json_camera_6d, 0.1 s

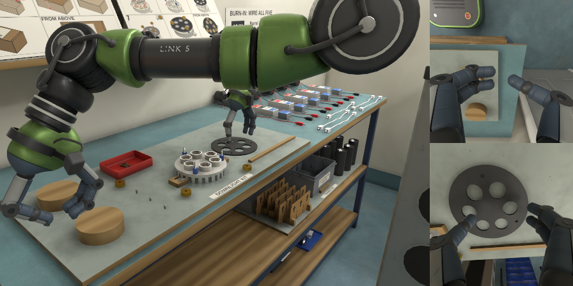R 77 -29 1070, 0 92 38, 65 -29 71, 81, tips 0 -50 146, 12 49 147, -12 49 147. L -227 112 493, 0 93 38, -71 26 -66, 18, tips 0 18 130, 12 -17 130, -12 -17 131. Base. Camera 425, 0 -93 -38
{"right": {"position": [0.077, -0.029, 1.070], "rotation": [-0.763, -0.245, 0.598, 0.647, -0.291, 0.705], "gripper": 0.081, "thumb": [0.000, -0.050, 0.146], "index": [0.012, 0.049, 0.147], "middle": [-0.012, 0.049, 0.147]}, "left": {"position": [-0.227, 0.112, 0.493], "rotation": [0.707, 0.267, -0.654, -0.707, 0.265, -0.656], "gripper": 0.018, "thumb": [0.000, 0.018, 0.130], "index": [0.012, -0.017, 0.130], "middle": [-0.012, -0.017, 0.131]}, "base": [0.000, 0.000, 0.000]}

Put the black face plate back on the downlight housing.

{"right": {"position": [0.077, -0.023, 1.074], "rotation": [-0.768, -0.245, 0.592, 0.641, -0.292, 0.710], "gripper": 0.081, "thumb": [0.000, -0.050, 0.146], "index": [0.012, 0.049, 0.147], "middle": [-0.012, 0.048, 0.147]}, "left": {"position": [-0.227, 0.112, 0.493], "rotation": [0.707, 0.267, -0.654, -0.707, 0.265, -0.656], "gripper": 0.017, "thumb": [0.000, 0.018, 0.129], "index": [0.012, -0.017, 0.130], "middle": [-0.012, -0.017, 0.131]}, "base": [0.000, 0.000, 0.000]}
